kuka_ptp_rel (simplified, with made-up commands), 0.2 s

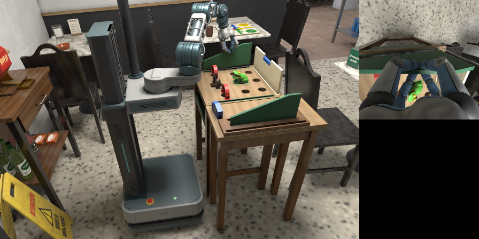R joints 9 -74 53 54 34 61 79, 553 412 136, 30 0 -95, 68 -71 21, 15, tips 0 -15 156, 15 0 156, 0 19 156, -19 0 156. Torso joints 594. Base. Camera 71 -1176 761, 6 81 -58, 99 -12 -6

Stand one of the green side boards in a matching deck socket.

PTP_REL {A1 0.22, A2 -0.13, A3 0.34, A4 0.05, A5 -0.47, A6 -0.35, A7 0.44}
GRIP(0.9)
